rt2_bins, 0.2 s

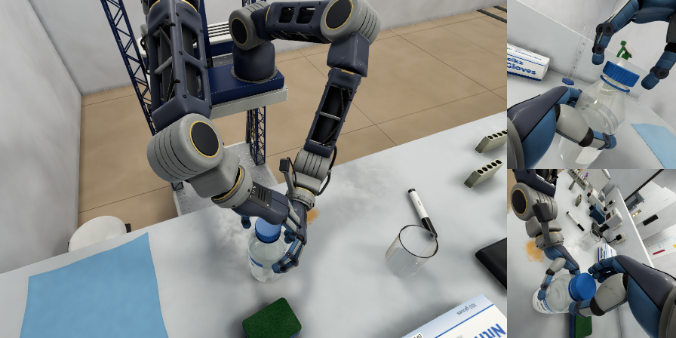R 832 -80 175, 0 -1 -100, 46 89 -1, 58, tips 13 4 104, 18 75 106, 3 74 105, -10 75 102. L 832 -82 85, 15 -95 -26, -99 -16 0, 67, tips 13 0 105, 18 -80 105, 3 -80 105, -10 -80 102. Camera 1072 -185 619, -63 22 -75, 36 93 -3

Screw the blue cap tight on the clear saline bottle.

0 128 128 127 128 128 128 69 128 128 128 128 128 128 128 128 128 128 128 128 128 128 128 128 128 128 89 128 128 128 128 128 128 128 128 128 128 128 128
